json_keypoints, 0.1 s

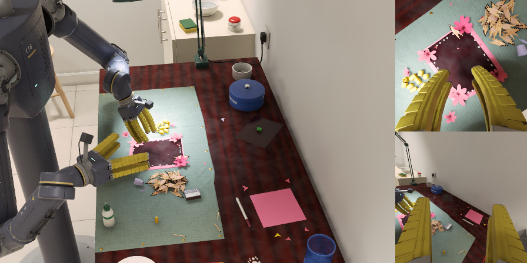R 456 -285 373, 65 76 -7, 76 -64 10, 110. L 392 136 72, 42 -12 -90, -28 -96 0, 44. Camera 770 -1362 1324, -10 77 -63, 99 12 -1
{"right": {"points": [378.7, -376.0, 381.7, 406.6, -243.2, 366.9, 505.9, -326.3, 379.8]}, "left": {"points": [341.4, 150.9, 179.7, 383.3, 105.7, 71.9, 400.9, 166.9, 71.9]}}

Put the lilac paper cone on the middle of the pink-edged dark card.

{"left": {"points": [336.4, 132.3, 185.8, 379.8, 88.2, 78.3, 396.5, 148.4, 78.5]}}
